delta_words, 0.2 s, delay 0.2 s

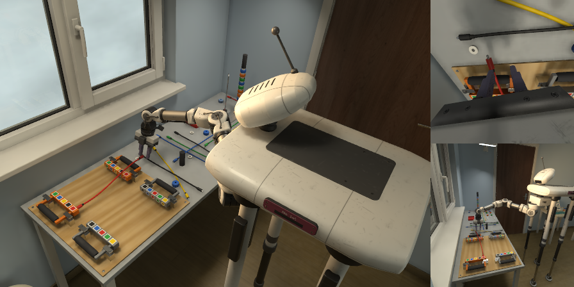R -277 1064 1307, -15 98 -13, 87 7 -48, 34. Base. Camera 1155, 4 60 80, 100 -7 0

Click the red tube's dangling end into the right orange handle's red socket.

R left 22 down 33 away 18 tipaway 0 B500500500
